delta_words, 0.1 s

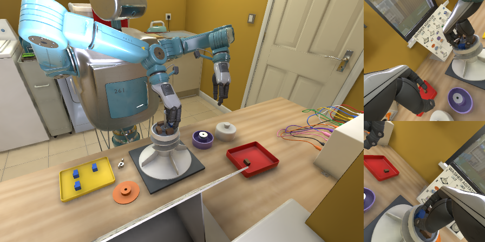R -20 357 520, -1 100 0, 50 0 -87, 12, tips 16 29 124, 16 67 125, 7 45 63. L 153 319 636, 0 100 0, -19 0 98, 18, tips 15 -24 124, 15 -70 126, 6 -44 74. Base. Camera 1328, 2 56 83, 100 -4 0

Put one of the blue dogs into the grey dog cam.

R down 1 open 4t500497500i500501500m500500500 L close 1t500500500i500500500m500500500 B500500500
